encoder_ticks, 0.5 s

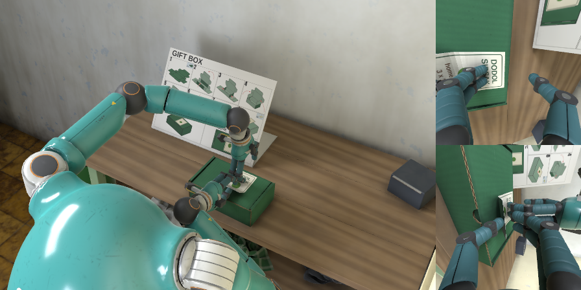R joints 52 22 -51 130 -29 -100 59, 494 -43 863, 92 -3 -39, 38 -2 92, 13, tips 0 -16 145, 12 14 146, -12 15 147. L joints 122 30 -92 75 88 -71 -109, 599 -45 861, 27 -2 -96, 96 -3 27, 71, tips 0 44 146, 12 -43 146, -12 -45 146. Torso joints 396. Base. Camera -531 -625 2032, 65 39 -65, 52 -86 0
2639,2294,1466,3524,1714,914,2719,13,0,-16,145,12,14,146,-12,15,147,3436,2384,1002,2896,3051,1242,807,71,0,44,146,12,-43,146,-12,-45,146,396,0,0,2048

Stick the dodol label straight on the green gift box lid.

2623,2290,1444,3542,1688,899,2718,27,0,-28,147,12,14,147,-12,14,147,3433,2384,995,2907,3042,1248,819,81,0,44,146,12,-56,146,-12,-51,147,395,0,0,2048
